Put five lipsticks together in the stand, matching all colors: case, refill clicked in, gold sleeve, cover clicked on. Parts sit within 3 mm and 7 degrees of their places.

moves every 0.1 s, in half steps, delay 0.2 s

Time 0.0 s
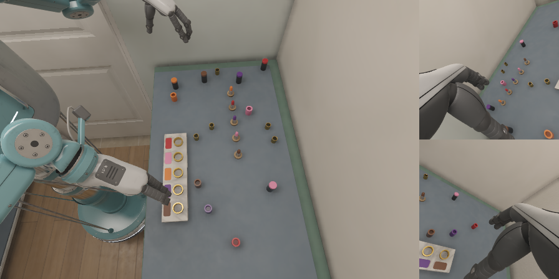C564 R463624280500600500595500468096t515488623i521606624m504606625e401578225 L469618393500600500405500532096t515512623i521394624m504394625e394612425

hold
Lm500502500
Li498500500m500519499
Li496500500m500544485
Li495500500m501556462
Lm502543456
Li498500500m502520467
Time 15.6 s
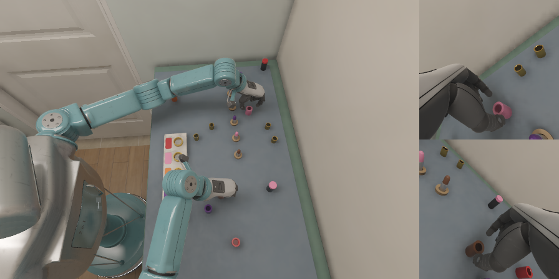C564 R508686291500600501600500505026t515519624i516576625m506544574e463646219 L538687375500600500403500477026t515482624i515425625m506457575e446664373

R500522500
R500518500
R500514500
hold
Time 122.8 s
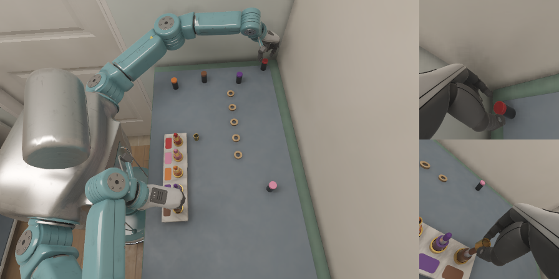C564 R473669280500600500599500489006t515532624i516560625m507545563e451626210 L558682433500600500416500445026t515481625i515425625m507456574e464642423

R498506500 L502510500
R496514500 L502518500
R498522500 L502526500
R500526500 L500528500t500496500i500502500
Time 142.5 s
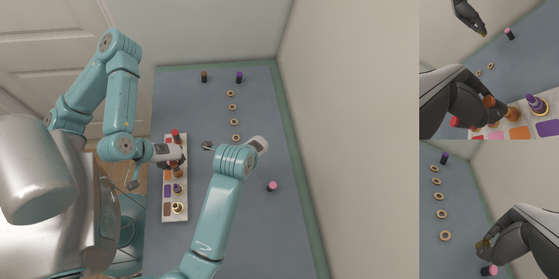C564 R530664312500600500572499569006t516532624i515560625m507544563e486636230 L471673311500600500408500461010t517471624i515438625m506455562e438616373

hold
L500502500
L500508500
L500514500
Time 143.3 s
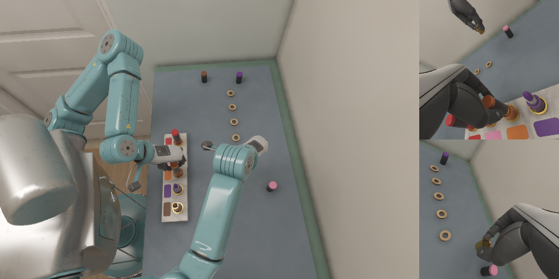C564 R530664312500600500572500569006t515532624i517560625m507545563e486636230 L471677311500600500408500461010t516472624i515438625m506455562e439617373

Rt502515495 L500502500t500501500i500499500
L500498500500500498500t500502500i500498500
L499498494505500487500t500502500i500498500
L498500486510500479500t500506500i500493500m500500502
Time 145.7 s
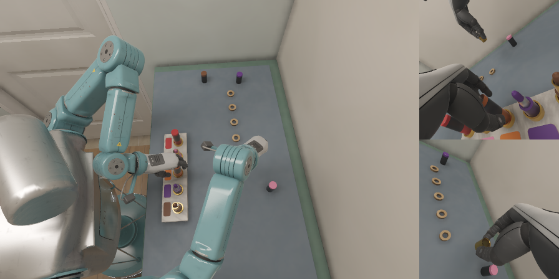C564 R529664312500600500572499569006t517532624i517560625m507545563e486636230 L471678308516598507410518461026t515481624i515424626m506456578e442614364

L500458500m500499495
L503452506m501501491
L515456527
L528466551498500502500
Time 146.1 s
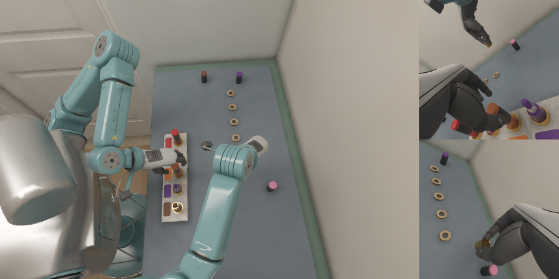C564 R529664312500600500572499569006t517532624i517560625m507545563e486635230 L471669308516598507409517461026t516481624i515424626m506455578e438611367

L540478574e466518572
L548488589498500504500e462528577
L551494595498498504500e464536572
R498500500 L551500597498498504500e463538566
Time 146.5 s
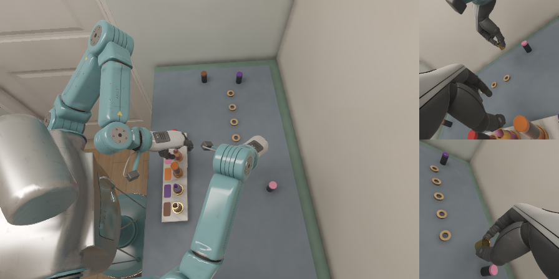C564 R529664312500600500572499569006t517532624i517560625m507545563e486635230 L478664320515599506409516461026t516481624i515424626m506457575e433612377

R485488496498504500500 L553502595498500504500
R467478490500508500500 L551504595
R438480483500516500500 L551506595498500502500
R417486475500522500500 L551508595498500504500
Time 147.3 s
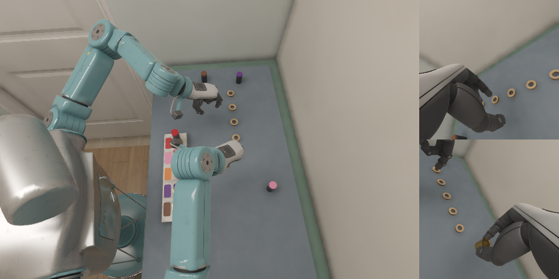C564 R509660306501600501584499555006t517532624i517560625m507545563e484630222 L500665361508600503409509460026t516481624i515424626m506457575e420628399

R398512471498528502500 L551516593
R400514471498526502500 L553516593498500502500
R404522472498524502500 L551516593498500502500
R417528475500522500500 L551518593498500502500
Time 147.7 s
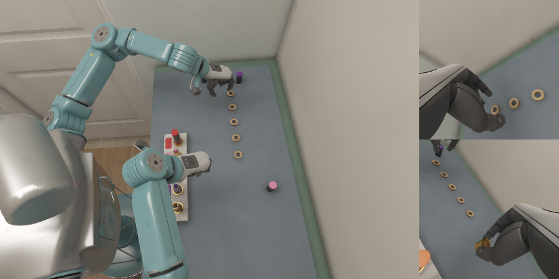C564 R488661300501600500593499537006t517532624i517560625m507545563e482624219 L511668381505600502408505461026t516481624i515424626m506457575e420633401

R442534482500516502500 L550522591500500502500e530510485
R469534491498508502500 L550526591500500502500
R490524497498504502500 L550528585500500502500
L544534574498500502500
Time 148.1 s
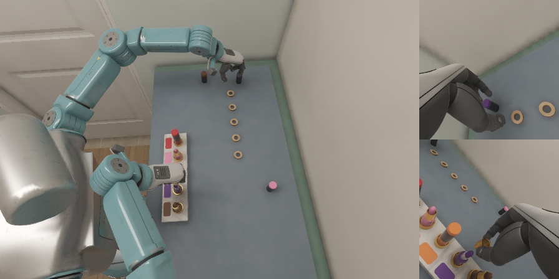C564 R473667296501600501597499524006t517532624i517560625m507545563e480620223 L521672401502600501408502460026t516481624i515424626m506457575e425636399

L530536549
L517536526
R498500500 L507522509502500500500
hold
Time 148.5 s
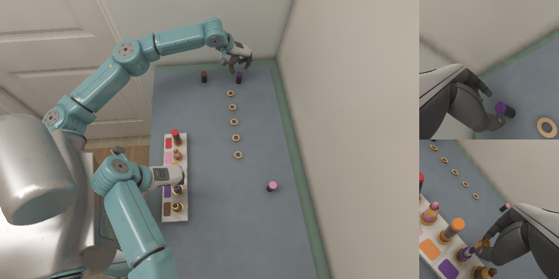C564 R472669295500600500597500523006t517532624i517560625m507545563e480621224 L529681415500600499408500460026t516481624i515424626m506457575e436642392

hold
hold
R500504500 L504508500
R500510498 L504518498
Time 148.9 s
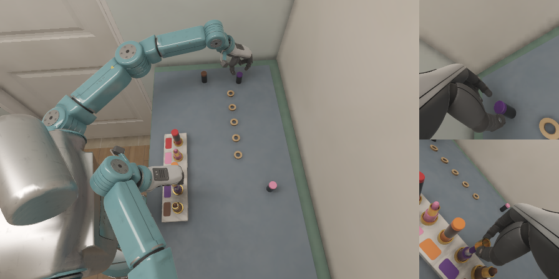C564 R472669295500600500597500523006t517532624i517560625m507545563e480621224 L529682415500600500408500460026t516481624i515424626m506457575e436643392

R500518498 L504526498
R500526498 L502530500t500498500i500503500
R500526500 L500528500
R500522500 L500526500t500493499i501508498m500500498
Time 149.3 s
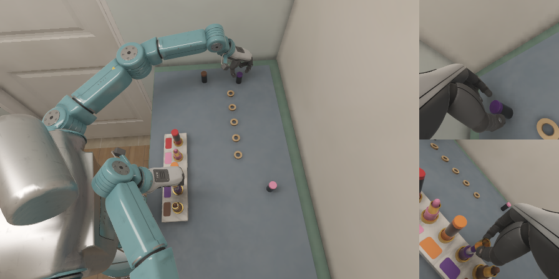C564 R472672295500600500597500523006t517532624i517560625m507545563e481622224 L530686415500600500408500460025t516481624i515424626m506457575e436644392

R500514500 L500518500t499500500i500501500m499500500
R500512500 L500512500t500495499i500506499m500500499
R500510500 Lt499501501i499498501m500500501
R500510500 Lt500497500i500503500m500499500
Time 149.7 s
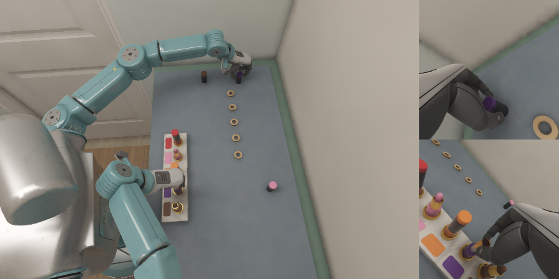C564 R472676295500600500597500523006t517532624i517560625m507545563e482624225 L530690415500600500408500460019t515478624i516429625m506457574e436647393

Lt500502501i500498501m500500501
R500502500
Li500498500
hold
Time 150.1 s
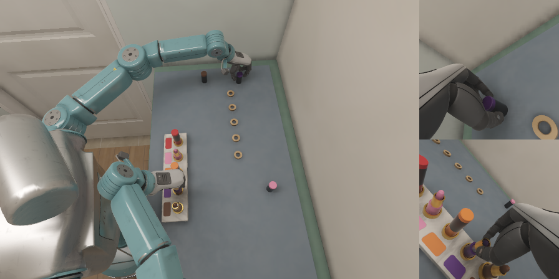C564 R472678295500600500597500523006t517532624i517560625m507545563e482625225 L530691415500600500408500460019t515477624i515429626m506457574e436647393

Lt500496500i500504500
R500506500 L498502500t500494500i500505500
R500512500 Li500505500
R500514500 L498502500t500495500i500506500
R500512500t500511497i501489496 Lt500495500i500505500
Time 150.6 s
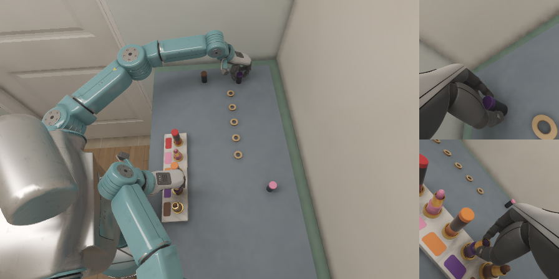C564 R472679295500600500597500523006t517532624i517560625m507545563e483626225 L530691415500600500408500460013t515473625i516433626m506457574e436647394

R500510500t500504499i500496499 Lt500498500i500503500
R500506500t500499500i500501500 L500496498t500495498i500506498m500500499
Rt500499500i500501500 L495476491t501489496i502511496m500500497
R500498500t500498500i500502500 L489454477t501484495i502515495
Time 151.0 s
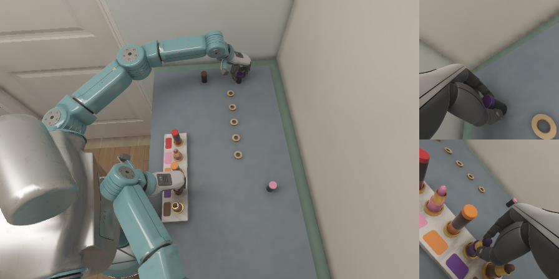C564 R472681295500600500597500523007t517531624i516561626m507545563e483627226 L529691415500600500408500460011t515472625i515435626m506457574e435647394

R500476500t500498500i500502500 L476442450500502500500m500500497e470462517
R502456500t500494500i500506500m500500502 L466444425m500500497e458460523
R510452499t500491500i500510500m500499505e489474487 L456452410498504500500m500500497e458464523
R524460499t499493500i499508500m500498507 L453462405m500500497
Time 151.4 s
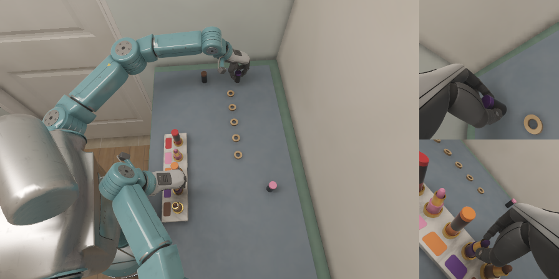C564 R472677295500600500597500523012t516528624i516565626m507545563e482625225 L525680405501600501408501461009t515470624i515437625m506457571e430640397

R551474502m499498508 L453466403500504502500
R577486504t499499500i499501500m499500506 L455472402500504502500m500500497
R595494504t499497500i499503500 L455476400498506502500
R603498503i500503500m500500502 L453478399e492478497
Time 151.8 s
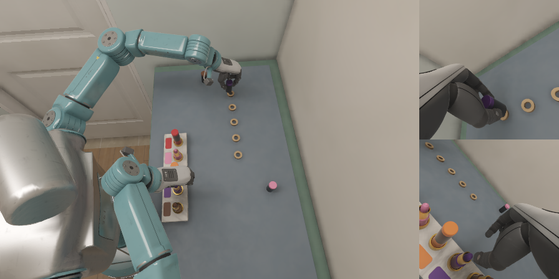C564 R482670296500600500597500523022t516521624i515572626m506543572e482624220 L515673385501600501407501464009t515470624i515437625m507457568e423635400

R603500505 L453478399498504500500m500500497e497470490
R603502505m500500501 L453482399500504500500
R603508505 L453484399500504502500
R605508504 L453484399498506502500m500499499
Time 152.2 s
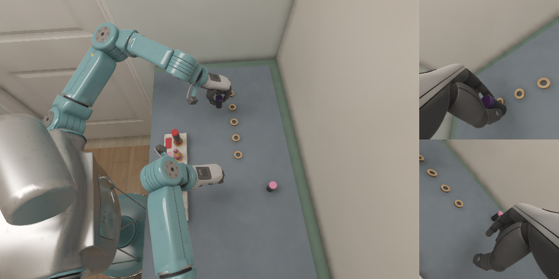C564 R504670296499600500597501523026t515519624i515575626m506543574e484629217 L505668363501600500406501467009t515470624i515437625m507456564e422630399

R603510505 L453486399
R601512505 L453488401498504502500e521468468
R603516505 L453488399500504502500e524462459
R601520505 L453490399500504500500e525460453
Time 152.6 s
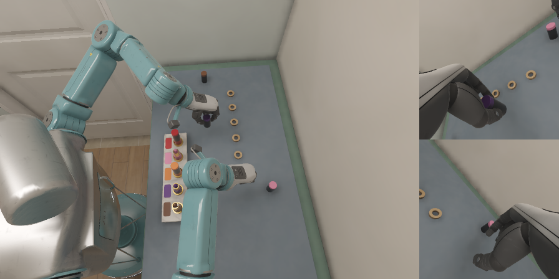C564 R523672297499600500597501523026t515519624i515575626m506544574e485632219 L495666344501600500405501469009t515470624i515437625m507456563e425626395

R595524506 L453492399500506500500
R583528507 L453492399
R557534506 L453496399498504502500
R528536503 L453498401498504502500
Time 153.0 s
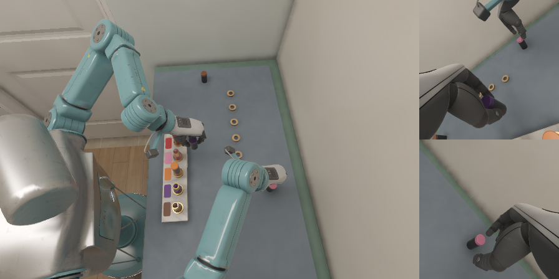C564 R544676297499600500597501523026t515519624i515576626m506544574e487637226 L485664323501600501404501473009t515470624i515437625m507456563e430618385

R510522503 L455500406500506500500
L460504416e518472430
L471514439
L484520466498502500500
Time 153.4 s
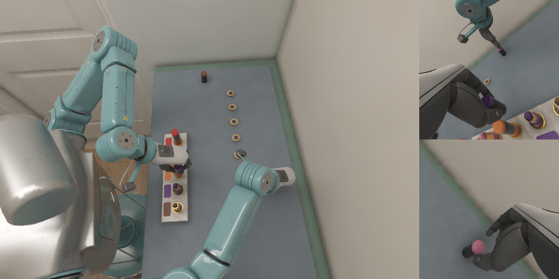C564 R550682298500600500597500523026t515519624i515576626m506544574e487642230 L475663302501600501403501476009t515470624i515437625m507456563e437612370

L494516487
hold
L500500500
hold
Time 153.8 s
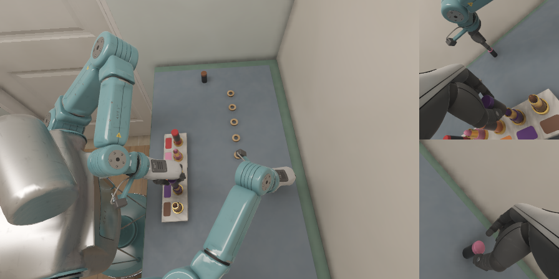C564 R550682298500600500597500523026t515519624i515576626m506544574e487642230 L472666295500600500403500477009t515470624i515437625m507456563e439610362

R500502500 L500500500
R500510500 L500504498
R500518500 L500510498
R500524500 L500516498
R500528500t500503500i500496500 L500520500
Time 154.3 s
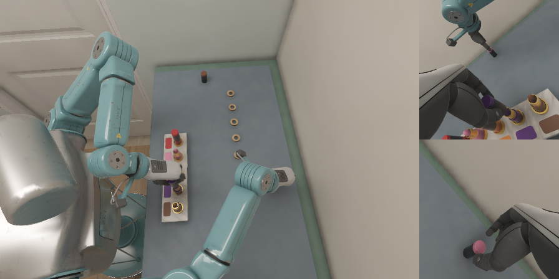C564 R550683298500600500597500523026t515519624i515576626m506544574e487642230 L472667295500600500403500477009t515470624i515437625m507456563e439610362

R500528500i500496499 L500518500
R500524500t501509499i501491499m500500498 L500514500
R500518498t500501500i500498500m501500500 L500512500
R500512498t500506499i500493499m500500499 L500510500
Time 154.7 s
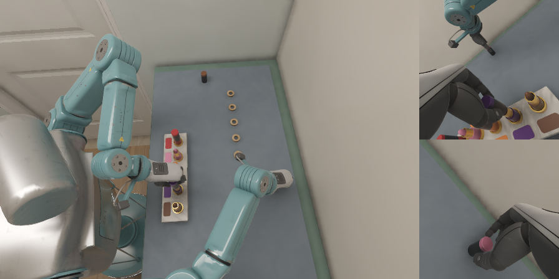C564 R550689298500600500597500523022t515521624i516572625m506544574e488645230 L472671295500600500403500477009t515470624i515437625m507456563e441611362

Rt499497500i499503500m500500501 L500510500
L500510500
Rt500497501
hold
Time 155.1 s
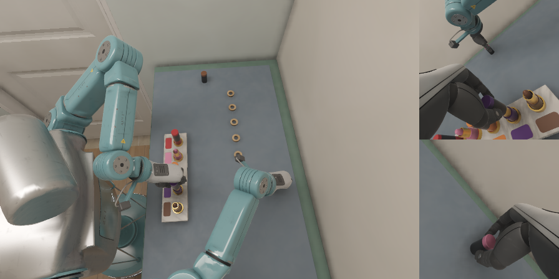C564 R550691298500600500597500523019t515523624i515570625m506543574e488646229 L472673295500600500403500477009t515470624i515437625m507456563e442612362

hold
L500508500
L500516500
L500518500
L500518500t501489497i502511497
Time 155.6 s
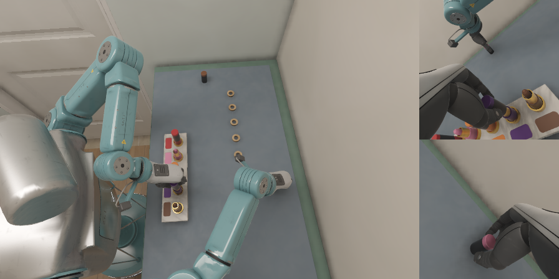C564 R550691298500600500597500523021t515522625i515572625m506544574e488646229 L472674295500600500403500477009t515470624i515437625m507456563e442613362

L500514500t500496499i500504499
L500508500t500501500i500499500
L500502500t500501500i500499500
Lt500502500i500498500
